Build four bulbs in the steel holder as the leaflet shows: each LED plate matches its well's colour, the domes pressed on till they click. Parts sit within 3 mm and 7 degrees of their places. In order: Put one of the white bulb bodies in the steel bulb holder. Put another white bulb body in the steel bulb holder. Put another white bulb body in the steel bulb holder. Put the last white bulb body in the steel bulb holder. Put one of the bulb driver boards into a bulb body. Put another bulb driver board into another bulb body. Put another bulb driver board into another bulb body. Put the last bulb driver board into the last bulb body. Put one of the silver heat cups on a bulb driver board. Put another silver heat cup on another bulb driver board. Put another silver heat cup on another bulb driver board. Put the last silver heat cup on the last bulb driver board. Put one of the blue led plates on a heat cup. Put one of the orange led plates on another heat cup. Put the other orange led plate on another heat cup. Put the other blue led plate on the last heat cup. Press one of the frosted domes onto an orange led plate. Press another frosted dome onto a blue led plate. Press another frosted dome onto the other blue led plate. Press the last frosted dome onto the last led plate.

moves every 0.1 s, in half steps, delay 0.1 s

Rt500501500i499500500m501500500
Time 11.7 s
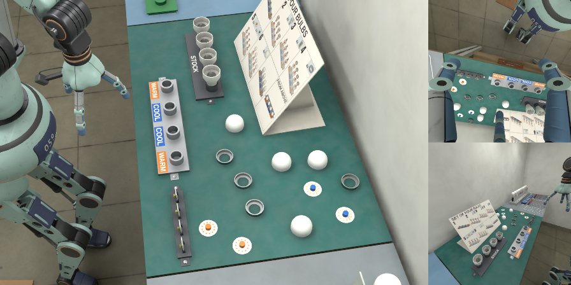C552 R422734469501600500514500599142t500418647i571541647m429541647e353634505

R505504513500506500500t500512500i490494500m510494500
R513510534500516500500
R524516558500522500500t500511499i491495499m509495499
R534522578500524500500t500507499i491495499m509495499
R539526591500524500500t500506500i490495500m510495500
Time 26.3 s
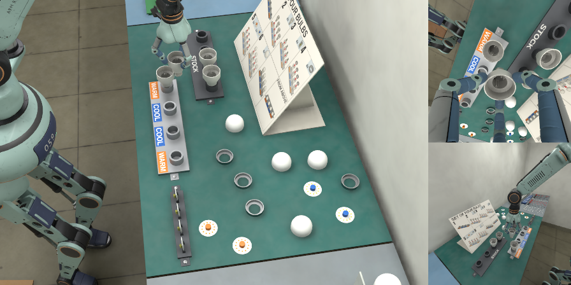C552 R465771544500600500599499516049t500467646i529517646m472516646e405653518

R467548424t500507498i491493497m509495497
R478548450
R488542475500500500500
R495524491
hold
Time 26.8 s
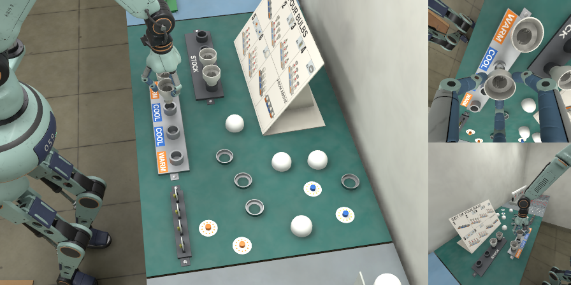C552 R459783530500600500599500516049t500467646i529516646m472516646e406653512

R500500500
hold
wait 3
R503508501
R504516500
R503526501
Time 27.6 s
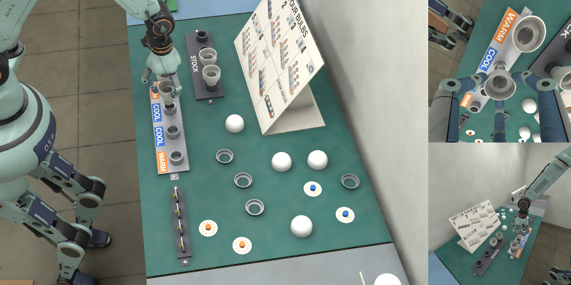C552 R459784530500600500599500516049t500467646i529516646m472516646e408654512

R500532500
R500530500
R500524500
hold
R500504500
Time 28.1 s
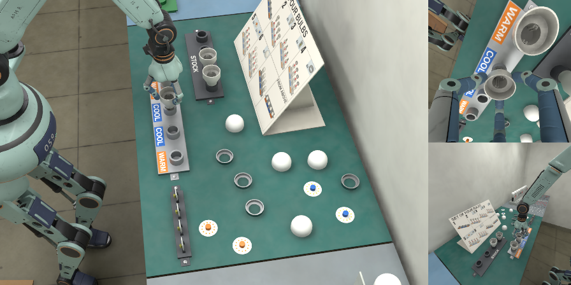C552 R460792530500600500599500516050t500467646i529516646m472516646e412658514

hold
R500500500
Rt500505499i492496498m506496499
Rt500502500i497499500m502498500
Rt500499500i501500500m499501500
Rt500497500i503501500m498502500
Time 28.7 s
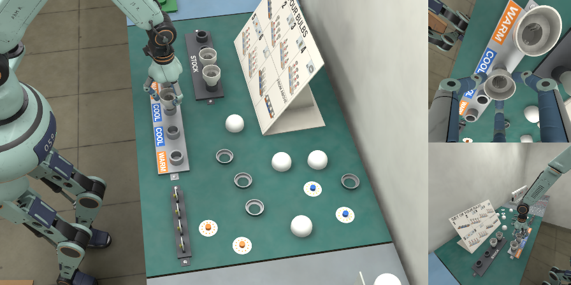C552 R460792530500600500599500516050t500466646i529516646m471516646e412658514

Rt500495500i504502500m496503500
hold
Ri503502500
Rm498501500
R500496500t500499500
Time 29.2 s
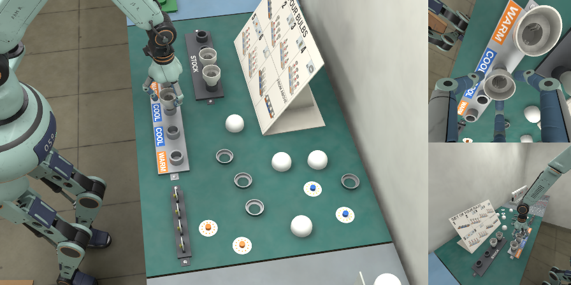C552 R460792530500600500599500516060t500461646i534519646m467519646e413658514

R500478500i501501500
R502460503t500499500
R513450518
R527448538m499501500
R541462557
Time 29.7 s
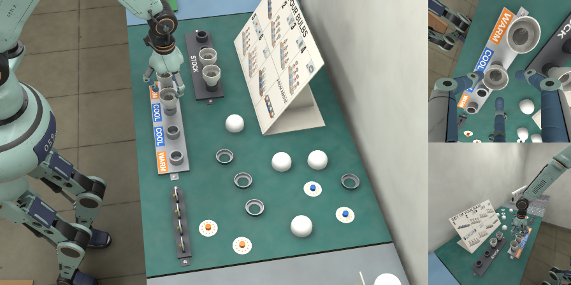C552 R461783533500600500599499516063t500460646i535520646m466519646e408654513

R551476575
R556488583
R556494583
R556500581
R557508582
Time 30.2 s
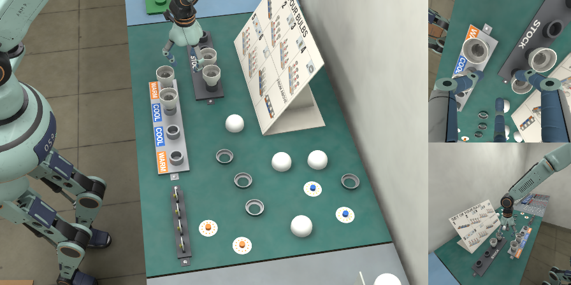C552 R475777554500600500599500516063t500460646i535520646m466520646e413660522

R554516580
R548524574
R535530551502502499500
R520530530
R508518514
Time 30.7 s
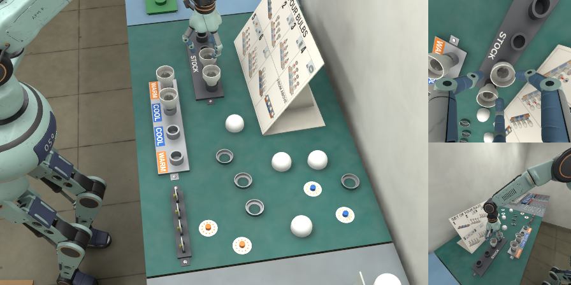C552 R487783572499600500599501515063t500460646i535520646m466520646e422676534

R502506503
hold
hold
hold
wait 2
R499510498498498501500
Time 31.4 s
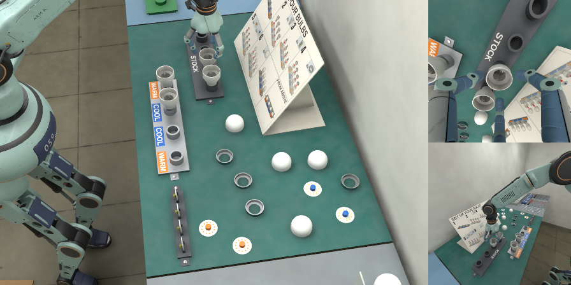C552 R488785573500600500599500515063t500460646i535520646m466520646e423678535

R499520498
R500530500
R500532500
R500520500
hold
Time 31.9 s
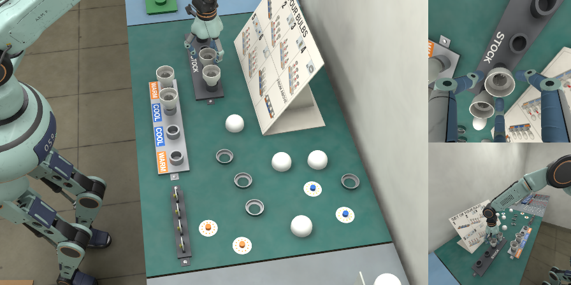C552 R488790573500600500599501516063t500460646i535520646m466520646e425681536

R500500500
hold
Rt500506500i495498500m504497500
Rt500512500i490495500m510494500
Ri490495500
Rt500503499i496498499m504498499
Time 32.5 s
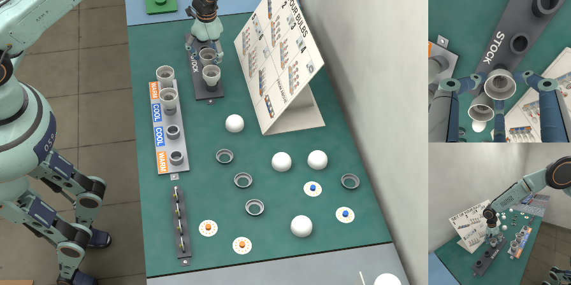C552 R488791573500600500599500516051t500467647i530517647m470517646e425682536

Rt500504498i492495497m507496498
Rt500508497i489493496m510494496
R500496500
R500476500
R499452498
R497426495
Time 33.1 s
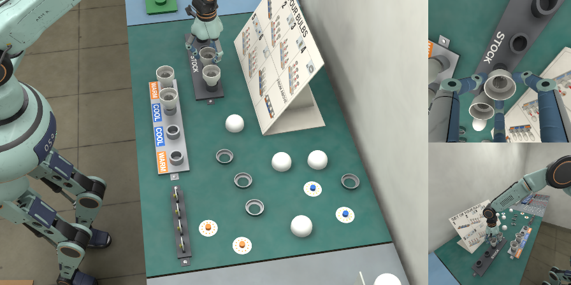C552 R488789573500600500599500516050t500468646i529517646m471516646e424680536

R494412485
R483424455
R472448424
R464468407
R461482402
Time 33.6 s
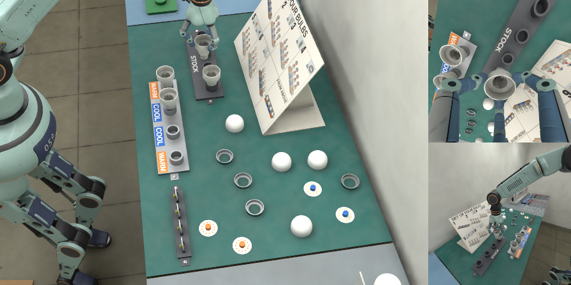C552 R484770563500600500599500516050t500468646i529517646m471516646e417666528

R462492399
R463500401
R460506400
R461512402
R461520402
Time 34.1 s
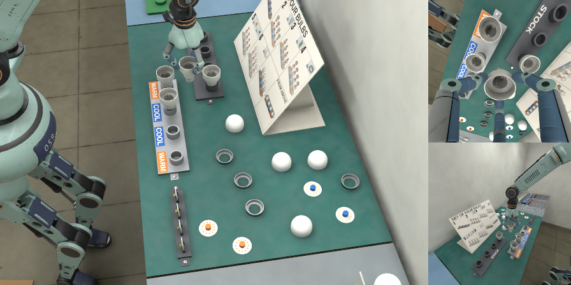C552 R474768535500600500599500516050t500468646i529517646m471516646e408654514

R463528406
R466538411
R469548419
R478548446500500500500
R489542474
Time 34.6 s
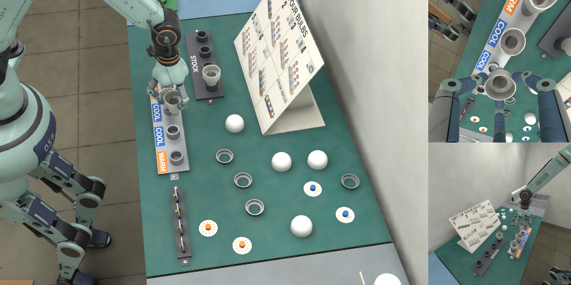C552 R464778510500600500599500516050t500468646i529517646m471516646e406651503

R497526490
R499508498
hold
hold
hold
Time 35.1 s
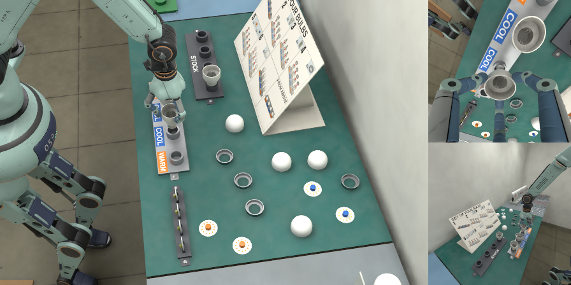C552 R463784506500600500599500516050t500468646i529517646m471516646e408653502

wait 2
R501506497
R501512497i490493497
R499524498
R500532500
R500530500
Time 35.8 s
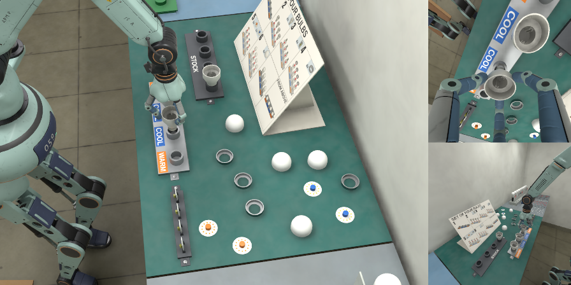C552 R463787506500600500599500516049t500468646i529516646m471516646e410655502

R500524500
R500512500
R500504500
hold
hold
Rt500504499i495497499m505497499
